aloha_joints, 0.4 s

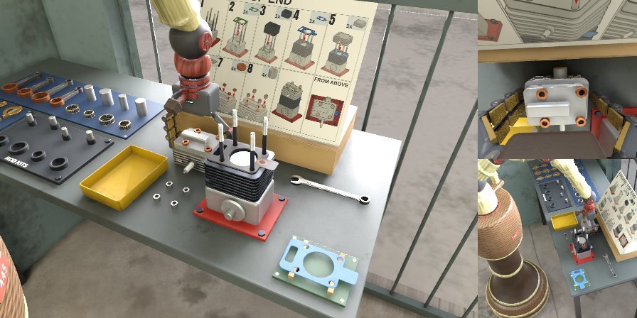R joints -35 48 38 68 0 25 -10, 528 355 20, 0 0 -100, 70 -71 0, 132. Torso joints 408. Camera 403 -329 542, 24 75 -62, 95 -31 -1
[-0.618, 0.845, 0.671, 1.190, 0.004, 0.430, -0.167, 1.00, 0.408]

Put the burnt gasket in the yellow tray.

[-0.618, 0.730, 0.668, 1.266, 0.004, 0.471, -0.167, 1.00, 0.408]
